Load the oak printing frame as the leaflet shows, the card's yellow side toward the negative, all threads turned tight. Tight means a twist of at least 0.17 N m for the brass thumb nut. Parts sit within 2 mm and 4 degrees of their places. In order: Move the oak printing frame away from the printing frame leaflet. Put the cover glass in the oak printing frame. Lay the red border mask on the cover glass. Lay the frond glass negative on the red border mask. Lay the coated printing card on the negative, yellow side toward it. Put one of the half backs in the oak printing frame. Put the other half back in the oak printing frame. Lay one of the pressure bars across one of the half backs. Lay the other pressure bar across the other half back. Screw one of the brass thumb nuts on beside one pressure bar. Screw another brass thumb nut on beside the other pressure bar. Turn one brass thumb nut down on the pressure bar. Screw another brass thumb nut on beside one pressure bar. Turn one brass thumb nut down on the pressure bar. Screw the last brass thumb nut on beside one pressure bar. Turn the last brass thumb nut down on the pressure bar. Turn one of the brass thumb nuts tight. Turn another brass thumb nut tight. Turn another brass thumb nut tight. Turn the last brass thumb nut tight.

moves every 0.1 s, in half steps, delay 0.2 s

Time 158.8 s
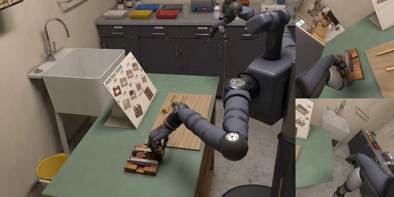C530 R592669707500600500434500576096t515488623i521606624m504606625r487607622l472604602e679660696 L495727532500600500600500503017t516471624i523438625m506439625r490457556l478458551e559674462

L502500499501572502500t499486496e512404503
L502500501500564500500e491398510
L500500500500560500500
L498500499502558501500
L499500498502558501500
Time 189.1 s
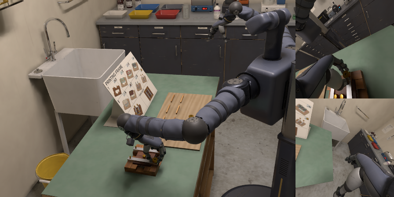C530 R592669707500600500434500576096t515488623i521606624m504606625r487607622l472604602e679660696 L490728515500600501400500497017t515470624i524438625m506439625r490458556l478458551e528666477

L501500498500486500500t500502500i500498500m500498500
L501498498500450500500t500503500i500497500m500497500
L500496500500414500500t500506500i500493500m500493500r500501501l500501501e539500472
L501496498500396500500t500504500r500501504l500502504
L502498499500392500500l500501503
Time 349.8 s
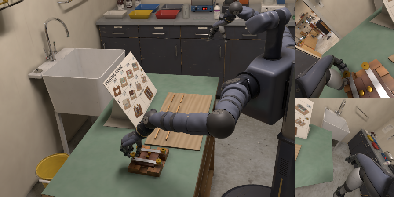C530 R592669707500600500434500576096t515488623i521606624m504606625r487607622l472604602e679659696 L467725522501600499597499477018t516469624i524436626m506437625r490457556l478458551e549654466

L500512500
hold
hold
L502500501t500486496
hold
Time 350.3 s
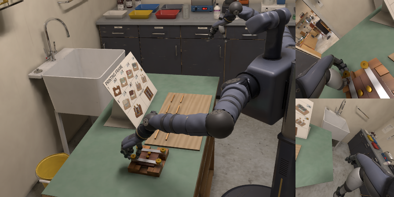C530 R592669707500600500434500576096t515488623i521606624m504606625r487607622l472604602e679659696 L466727522501600499597499477018t515469624i524437626m506437625r490457556l478458551e548654467

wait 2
L500502500500526500500
L500502500501550498500e501474504
L500500500501558498500
L498500499500558500500
L498500499500562500500
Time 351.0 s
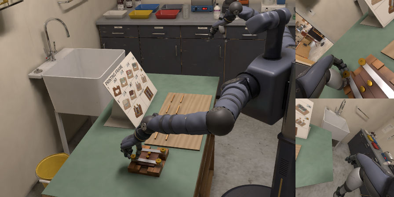C530 R592669707500600500434500576096t515488623i521606624m504606625r487607622l472604602e679659696 L467727522501600499589498455017t515469624i523437626m506437625r490457556l478458551e548651467

L500500500500566500500
L500500500502568501500
L500502500501580498500
L500502500501598498500
L500502500501610498500
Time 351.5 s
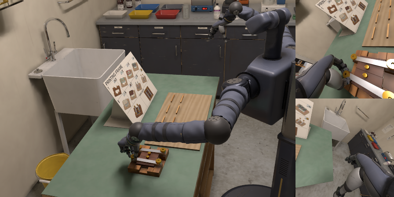C530 R592669707500600500434500576096t515488623i521606624m504606625r487607622l472604602e679659696 L466727522500600499548499412017t515469624i523437626m506437625r490457556l478458551e545660467

L500502500500614500500
L500500500498614499500
L500502500498614499500t499487496
L500502500499614498500
L502502501499614498500
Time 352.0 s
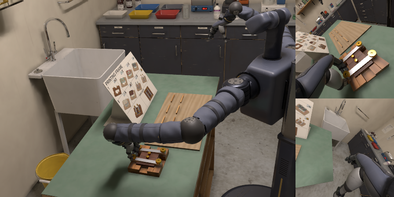C530 R592669707500600500434500576096t515488623i521606624m504606625r487607622l472604602e679659696 L466727522500600499450499414017t515469624i523437625m506437625r490457556l478458551e526667479

L502502501498596499500
L500500500496566499500
L501500498496546499500
L500502500498540499500
Re501500498 L500502500498538501500e492494512
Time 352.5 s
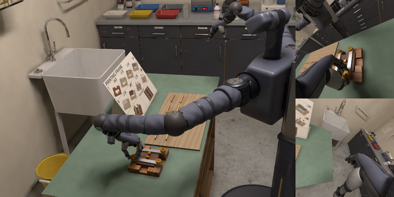C530 R592669707500600500434500576096t515488623i521606624m504606625r487607622l472604602e679659696 L466727522501600500402501479017t515470624i523437625m506438625r490457556l478458551e512669494

Re501500498 L500500500498538501500e493486510
L501500498500526500500
L501500498500510500500
hold
hold
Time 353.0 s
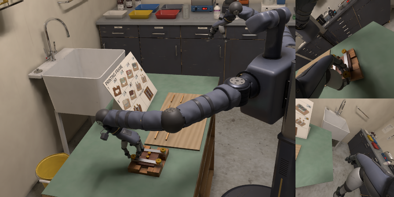C530 R592669707500600500434500576096t515488623i521606624m504606625r487607622l472604602e679659696 L466727522500600499400500509017t515470624i523438625m506438625r490457556l478458551e510667497

hold
L502500501t499488497i499506498m501505498
L502500501500498500500t500495499i500503499m500502499
L502500499500496500500t500501500i500499500m500499500
L502500499500486500500t500501500i500498500m499498500
L500498500500448500500t500502500i500496500m500497500
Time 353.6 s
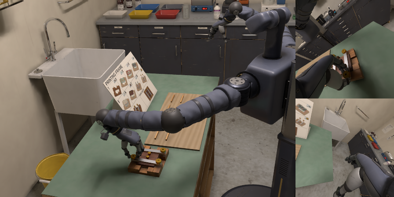C530 R592669707500600500434500576096t515488623i521606624m504606625r487607622l472604602e679659696 L466727522500600499400500508019t515471625i524437625m506438625r490457556l478458551e510667497

L500496500499410502500t500503500i500495500m500496500
L501496498499392502500t500506499i500494500m500494500r500502503l500501503
L501498496501386502500t500504500m500495500r500501503
Re502500501 L502498499501386502500r500502506l501502506e566512429
L502498501502386501500m501499500r500501504l501500503
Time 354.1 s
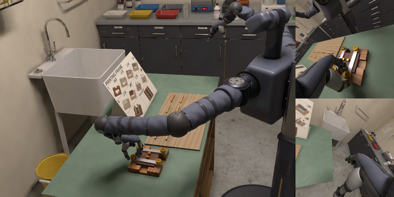C530 R592669707500600500434500576096t515488623i521606624m504606625r487607622l472604602e679659696 L466727522500600498417499444031t514477624i524431625m506431625r490458558l478459552e515668491

L501500502502386501500l500500503
L500500500501386502500r500500502l500500502e596512433
L502498501501388504500r500500502
L502498501501390502500r500500502
L502498501501404502500r500500502l500500501
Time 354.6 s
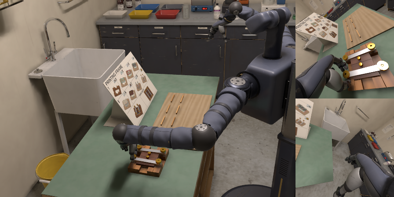C530 R592669707500600500434500576096t515488623i521606624m504606625r487607622l472604602e679659696 L466727522501600498509498400034t514478625i524429625m507429625r490459563l478460558e535671472

L499496502501418504500e543474481
L499498502501426504500
L501500502501430502500r500501501l501501501
L501500502500430500500e507484498
L501498502500430500500
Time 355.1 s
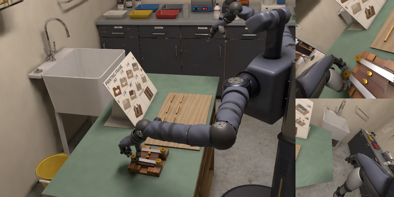C530 R592669707500600500434500576096t515488623i521606624m504606625r487607622l472604602e679659696 L466727522500600499579499438033t514478625i524429625m507430625r490459565l478460559e550664465

L500498500499426502500e491508502
L498500499499420502500
L498500501499414502500
L499504502500402500500
L498504501500396500500e420520542
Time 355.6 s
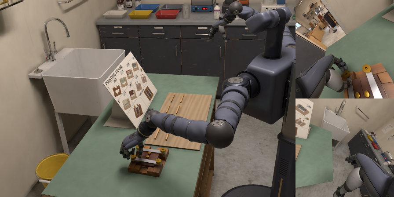C530 R592669707500600500434500576096t515488623i521606624m504606625r487607622l472604602e679659696 L467727522500600499600500503033t514478625i524429625m507430625r490460566l479461560e548663465

L498504501498430501500
L500502500498472499500
hold
hold
hold
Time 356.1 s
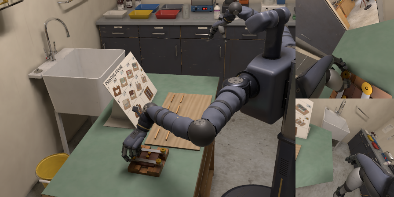C530 R592669707500600500434500576096t515488623i521606624m504606625r487607622l472604602e679659696 L466728522500600499581500559033t514478625i524429625m507430625r490460566l479461560e534666473

hold
hold
hold
hold
hold
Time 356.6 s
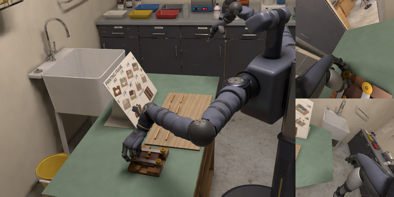C530 R592669707500600500434500576096t515488623i521606624m504606625r487607622l472604602e679659696 L466728522500600499581500558033t514478625i524429625m507430625r490460566l479461560e534666473

L498500501
hold
hold
hold
Lt501494500i500505500m500505500
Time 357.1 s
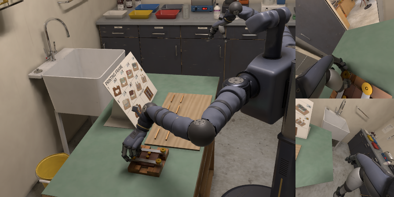C530 R592669707500600500434500576096t515488623i521606624m504606625r487607622l472604602e679659696 L466728522501600499581500558033t514478625i524429625m507430625r490460566l479461560e534666473

hold
Lt500494500i500505500m500505500
Lt500495500i500505500m500505500
Lt500499500i500505500m500505500
Li500505500m499500500
Lt500494498i500502499m500502499
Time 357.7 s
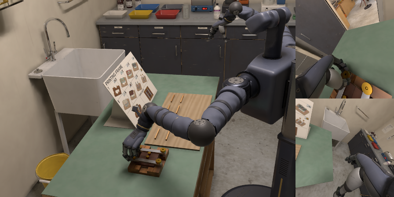C530 R592669707500600500434500576096t515488623i521606624m504606625r487607622l472604602e679659696 L466728522500600499581500558021t515472625i524436626m507436626r490460566l479461560e534666473

Lt501487496i499503498m500504498r500499498l500500498
Lt501483496i499505498m500506498r500500497
Lt501488497r500500497l501500497
L500500500500526500500r500500497
L500500500500570500500t500489497r500500497l501499497
L501500498501598498500r500500497
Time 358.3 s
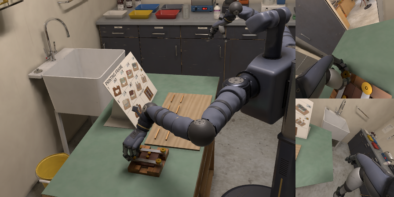C530 R592669707500600500434500576096t515488623i521606624m504606625r487607622l472604602e679659696 L466728523501600499582500557018t515470624i524437625m506437625r490460563l479461557e534666473

L502500499501602498500t500488497r500500497l500500498
L502500499502594501500t500486496i499506498m500506497r500500497l500500498e544448485
L500500500502580501500t500484495i499508498m500508497l500500498e519436499
L500500500502566501500r499499498l500499498
L500500500502560501500e499480504
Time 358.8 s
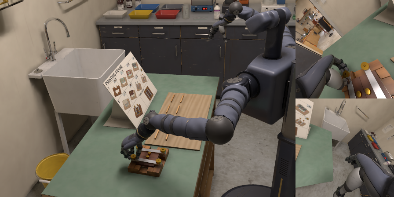C530 R592669707500600500434500576096t515488623i521606624m504606625r487607622l472604602e679659696 L467728522501600498597499476018t516469624i524437625m506436625r491460559l479460553e548659466

L499500498500560500500t501487496i498506498m499507497l500499499
L499500498500562500500t500489497i499505498m500506498r500499499l500499499
L498500499501564498500t500488497
L500500500501566498500t500486496i499507498m500507498r500498499
L500500500501580498500t500484495i498508498m499507497
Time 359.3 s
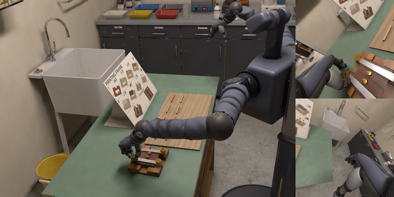C530 R592669707500600500434500576096t515488623i521606624m504606625r487607622l472604602e679659696 L466728522500600499569499427018t516470624i524437625m506437625r490459557l478459551e548656466

L500500500501598498500
L499500502501608498500
L499500502501612498500t499485495
L499500502501614498500
L499500502499614498500
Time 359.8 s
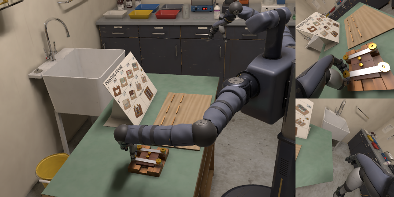C530 R592669707500600500434500576096t515488623i521606624m504606625r487607622l472604602e679659696 L466728522500600499491499400017t516469624i524437625m505437625r490457556l478458551e535666472

L502500501498614499500
L502500501498614499500
L502500501497614497500
L502500501497610497500
L502500501497576497500
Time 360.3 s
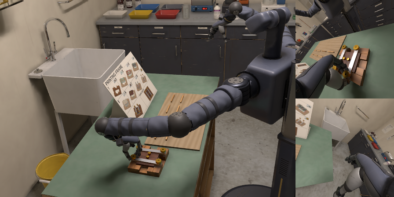C530 R592669707500600500434500576096t515488623i521606624m504606625r487607622l472604602e679659696 L466728522499600500409499459017t516469624i523437625m505437625r490457556l478458551e516668490

L502498501496532499500
hold
hold
Lt498484495m501506498
Lt498487496i499507498m501505498
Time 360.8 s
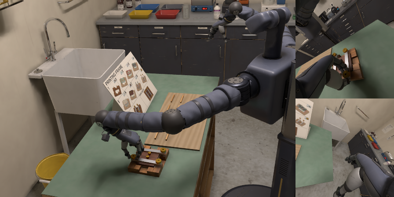C530 R592669707500600500434500576096t515488623i521606624m504606625r487607622l472604602e679659696 L466728523500600499400500502017t516470624i523437625m505438625r490457556l478458551e511668497

Lt499494499i500503499m500502499
L501500498500498500500t501500500i500499500m499500500
L500500500500496500500t501502500i500498500m499499500
L500500500500492500500t501503500i500497500m500497500
L500498500500458500500t500503500i500496500m500496500
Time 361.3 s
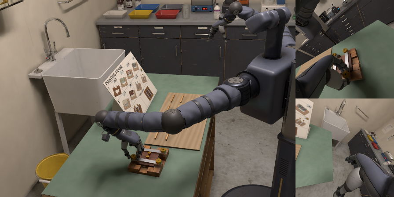C530 R592669707500600500434500576096t515488623i521606624m504606625r487607622l472604602e679659696 L466728522500600499400500501020t516471625i524436625m505436625r490457556l478458551e511668497

L501496498499416502500t500505500i500494500m500494500r500500503l500501503
L501496496499394502500t499504500r500501504
L501496498499390502500m501498500r500502507l501502506
L501498498501388502500m501499500e561490432
L502498501501388502500r500499503l500500503
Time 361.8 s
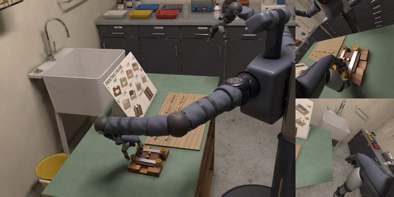C530 R592669707500600500434500576096t515488623i521606624m504606625r487607622l472604602e679659696 L466727522500600498418499442032t516477625i524429625m505430625r490458559l478460554e515668490

L502498501501388502500r500500502l500500502e583494428
L502498501501388502500l500500502
L502500499501390502500
L502500499501392502500r500501501
L499498502501406502500
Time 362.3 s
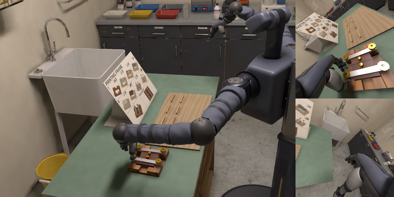C530 R592669707500600500434500576096t515488623i521606624m504606625r487607622l472604602e679659696 L466727522501600498508498400033t515477625i524429625m506429625r490459565l478461559e534665473

L499498502501424502500r500500501
L500500500499434502500
L502500501499438502500e511446505
L501498502501442502500
L501498502501446502500e497468510
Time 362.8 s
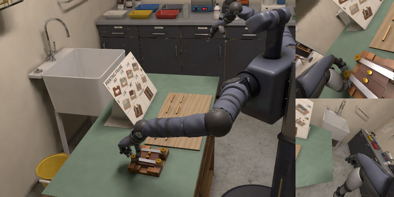C530 R592669707500600500434500576096t515488623i521606624m504606625r487607622l472604602e679659696 L466727522501600498576498435033t515477625i524429625m506429625r490460566l478461559e546653467

L501500502500446500500
L500500500500444500500
L498502499500432500500e485524500
L498500499499420502500
L498500501499410502500
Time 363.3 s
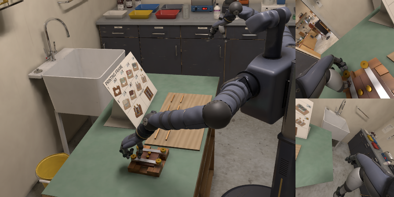C530 R592669707500600500434500576096t515488623i521606624m504606625r487607622l472604602e679659696 L467727522501600499598499481033t515477625i524429625m506429625r490460566l478461559e546646469

L499502502499398502500
L499504502498412501500
L500504500498454499500
L501502498498486499500
hold
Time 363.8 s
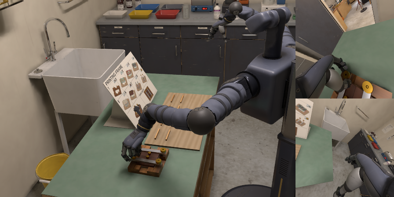C530 R592669707500600500435500576096t515488623i521606624m504606625r487607622l472604602e679659696 L466728523500600499583501556033t515477625i524429625m506429625r490460566l478461559e534654474

hold
L502500501501500498500
hold
L500500500
hold
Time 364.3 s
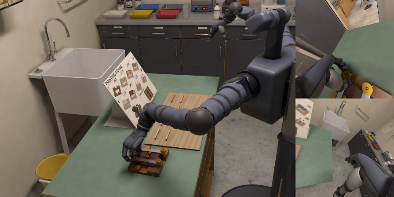C530 R592669707500600500434500576096t515488623i521606624m504606625r487607622l472604602e679659696 L466728522500600499581500558033t515477625i524429625m506429625r490460566l478461559e532655475

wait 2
Lt500494500i500505500m500505500
hold
Lt500494500i500505500m500505500
Lt500495500i500505500m500505500
Lt500500499i500505500m500505500
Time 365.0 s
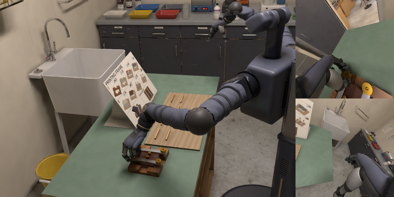C530 R592669707500600500434500576096t515488623i521606624m504606625r487607622l472604602e679659696 L466728522500600499581500558025t515473625i524433626m506433625r490460566l478461559e532655475

Li500506500m500505500
Lt500495499i499502499m500501499
Lt501487497i499503498m500502498r500500498l501500499
Lt501481495i499506497m500504497r500500497l501500497
Li499508498m500506498r500500497
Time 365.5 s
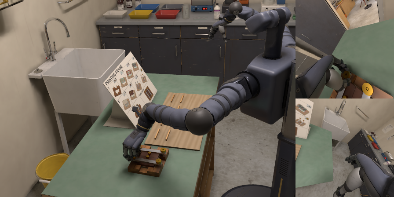C530 R592669707500600500434500576096t515488623i521606624m504606625r487607622l472604602e679659696 L466728522500600499581500558020t515473624i524438626m506438625r490460566l478461559e532655475

L498500499500522500500r500500497l500500497
L498500499500566500500r500500497e547480474
L500500500501594498500t503484495r500500497l500500498
L500500500502598499500r500500497l501499498
L502500501502592499500
